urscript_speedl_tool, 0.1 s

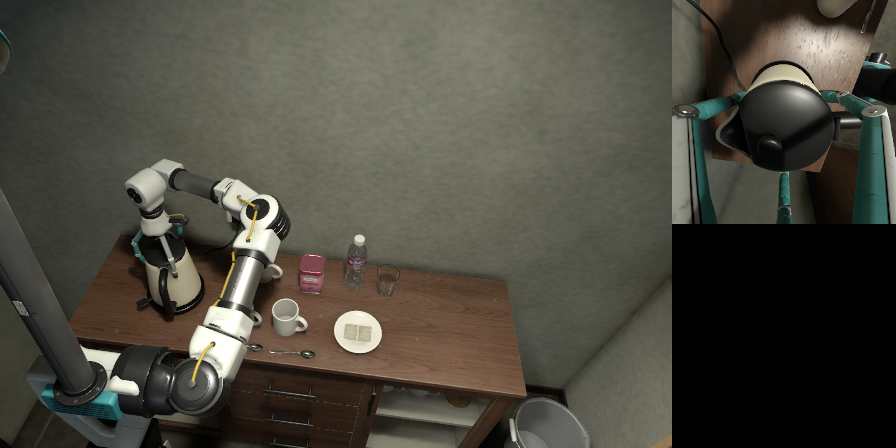R -443 1118 900, 0 100 -1, -44 0 -90, 117, tips 0 -67 199, 56 33 200, -55 32 200. Base. Camera 1289, 4 72 70, 100 -6 0

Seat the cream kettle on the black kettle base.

speedl(in_tool([0.001, 0.002, -0.008, 0.00, 0.00, 0.00]), a=5)
rq_move(93)
set_thumb([0.000, -0.142, 0.004])
set_index([0.156, 0.110, 0.015])
set_middle([-0.161, 0.115, 0.015])
set_base([0.000, 0.000, 0.00])
